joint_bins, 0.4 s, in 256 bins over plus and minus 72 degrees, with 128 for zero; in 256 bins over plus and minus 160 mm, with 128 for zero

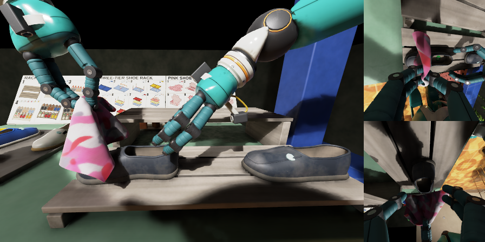R joints 118 64 -99 120 -66 24 61, 424 26 118, -3 72 -69, -100 -3 1, 72, tips 0 -45 145, 12 44 147, -12 44 147. L joints 83 81 -39 124 -74 82 -24, 424 172 176, 2 -36 -93, 2 -93 36, 0, tips 0 7 146, 12 -4 146, -12 -2 147. Torso joints 390. Base. Head 0 15. Camera 190 0 204, 97 0 -26, 0 -100 0

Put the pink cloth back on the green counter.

150 141 117 133 127 163 134 127 128 128 128 128 127 128 128 127 128 136 126 113 131 114 150 133 0 128 128 128 128 128 128 128 128 128 127 128 128 128 128 128
